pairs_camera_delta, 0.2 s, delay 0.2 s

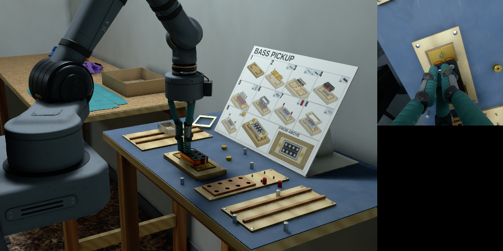R -9 57 1275, 1 95 31, 60 -25 76, 8. Base. Camera 493, -1 -95 -31

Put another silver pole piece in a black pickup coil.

position x=+0 y=+0 z=+0 grip=+15 | base forward=+0 left=+0 turn_left=+0.0
